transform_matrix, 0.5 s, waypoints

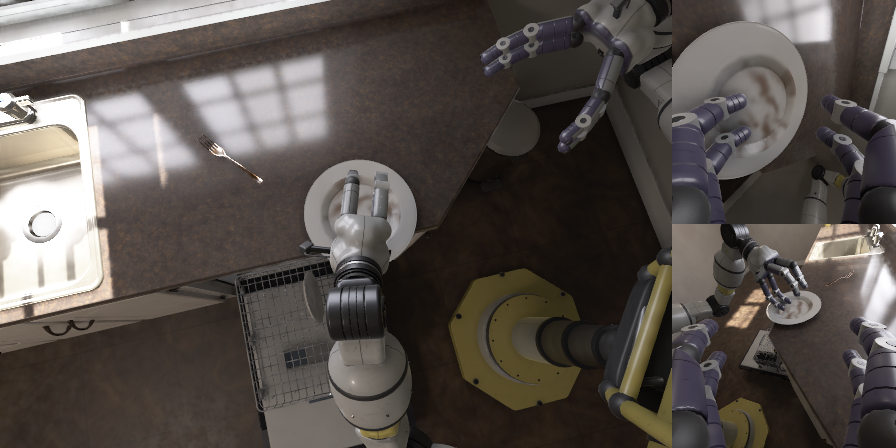R 597 -284 1133, 43 81 -40, 83 -53 -18, 202, tips 29 -117 235, 29 116 235, -29 116 235, -29 -116 235. L 809 35 989, 24 -66 -71, 24 -67 70, 116, tips 29 70 234, 29 -71 234, -29 -70 234, -29 70 235. Camera 756 275 1892, 10 -19 -98, -89 -45 0
right matrix: 0.361 0.828 0.429 0.597 0.253 -0.530 0.809 -0.284 0.897 -0.184 -0.401 1.133; gripper: 0.202; thumb: 0.029 -0.117 0.235; index: 0.029 0.116 0.235; middle: -0.029 0.116 0.235; ring: -0.029 -0.116 0.235
left matrix: 0.941 0.239 0.241 0.809 0.339 -0.668 -0.662 0.035 0.002 0.705 -0.710 0.989; gripper: 0.116; thumb: 0.029 0.070 0.234; index: 0.029 -0.071 0.234; middle: -0.029 -0.070 0.234; ring: -0.029 0.070 0.235

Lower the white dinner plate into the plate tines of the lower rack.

right matrix: 0.362 0.828 0.429 0.598 0.254 -0.530 0.809 -0.284 0.897 -0.184 -0.402 1.133
left matrix: 0.941 0.240 0.240 0.807 0.339 -0.664 -0.666 0.039 0.000 0.708 -0.706 0.987; gripper: 0.118; thumb: 0.029 0.071 0.235; index: 0.029 -0.073 0.234; middle: -0.029 -0.074 0.234
